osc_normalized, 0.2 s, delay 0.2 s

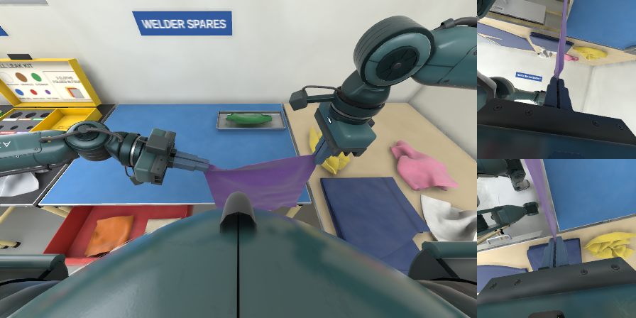R 331 -182 1056, 2 1 -100, 100 0 2, 2. L 319 80 1044, 0 -93 -37, 100 0 2, 2. Base. Head 0 52. Camera 105 0 1337, 62 0 -78, 0 -100 0

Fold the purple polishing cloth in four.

[0.120, -0.005, -0.023, 0.000, -0.009, 0.000, 1.00, 0.129, 0.000, -0.026, 0.000, 0.000, 0.000, 0.94, 0.000, 0.000, 0.000, 0.000, 0.000]
